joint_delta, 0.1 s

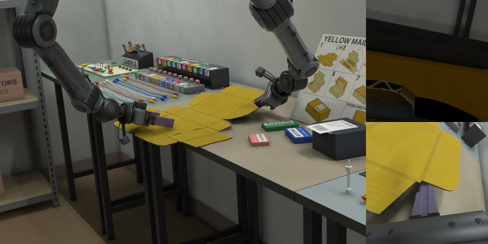R joints 35 13 -53 33 -43 24 136, 530 -44 861, 25 83 -50, 77 15 62, 0. L joints -38 -6 8 81 -28 23 -21, 262 162 840, 90 -28 -33, 29 96 0, 94. Torso joints 632. Base. Camera -969 -1136 1327, 69 67 -27, 68 -73 -7

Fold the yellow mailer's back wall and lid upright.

R454555534673499411472502 L499499501500502492501500 B500500500
